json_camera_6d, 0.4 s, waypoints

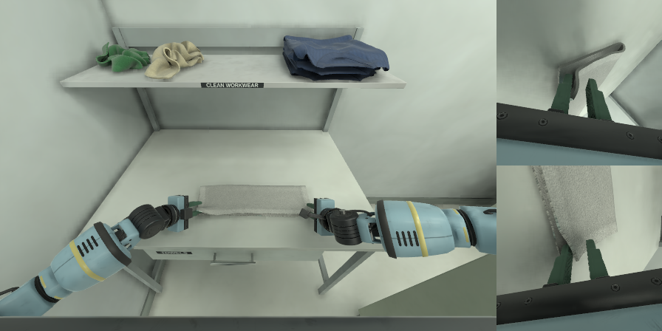R 236 167 677, -11 2 99, 0 -100 2, 22. L -192 160 682, 42 3 91, 0 -100 3, 22. Base. Head 0 43. Camera 1413, 0 -73 -68
{"right": {"position": [0.236, 0.167, 0.677], "rotation": [-0.994, -0.006, -0.109, 0.003, -1.000, 0.025], "gripper": 0.022}, "left": {"position": [-0.192, 0.160, 0.682], "rotation": [-0.906, 0.017, 0.424, -0.003, -0.999, 0.032], "gripper": 0.022}, "base": [0.000, 0.000, 0.000], "head": [0.000, 0.752]}

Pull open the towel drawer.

{"right": {"position": [0.239, 0.149, 0.630], "rotation": [-0.994, -0.006, -0.110, 0.003, -1.000, 0.025], "gripper": 0.022}, "left": {"position": [-0.205, 0.143, 0.638], "rotation": [-0.907, 0.018, 0.421, -0.005, -0.999, 0.032], "gripper": 0.022}, "base": [0.000, 0.000, 0.000], "head": [0.000, 0.751]}
